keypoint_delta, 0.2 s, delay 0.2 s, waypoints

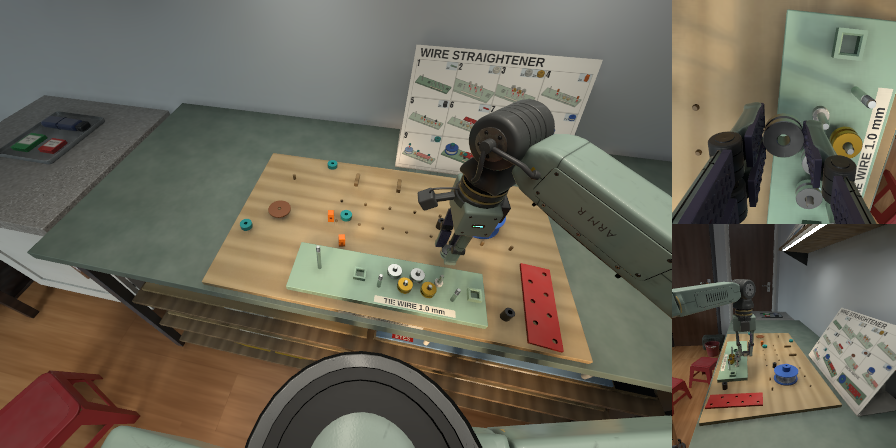R 212 457 314, 1 100 1, -12 1 -99, 26. Base. Camera 1316, 0 77 63, 100 0 0

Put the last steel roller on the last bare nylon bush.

R490516468496500493503499501 B500500500
